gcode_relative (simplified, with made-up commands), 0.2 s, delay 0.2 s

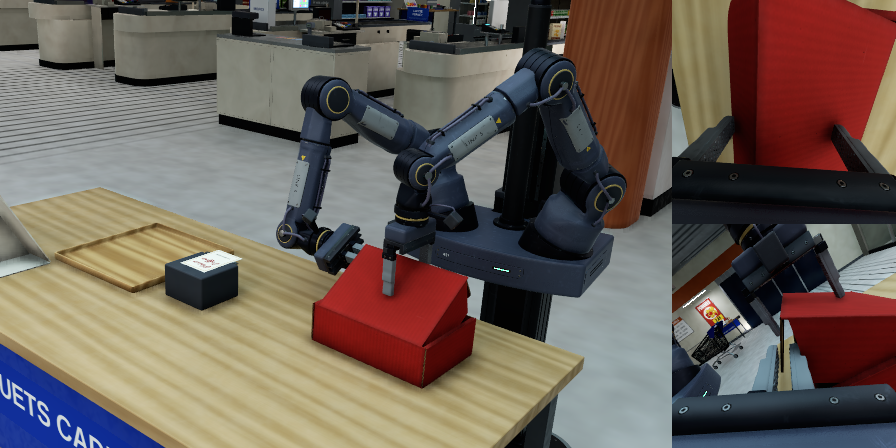R 444 -123 131, 11 99 0, 88 -9 -47, 12. L 501 -18 134, 0 0 -100, 99 -11 0, 110. Base. Camera 1715 579 702, -80 -50 -32, -55 84 5

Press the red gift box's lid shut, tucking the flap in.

T1 G91 G1 X4.7 Y-37.2 Z7.8
T2 G91 G1 X-0.4 Y-0.3 Z-1.8 A0.0 B0.0 C0.0 S89.0
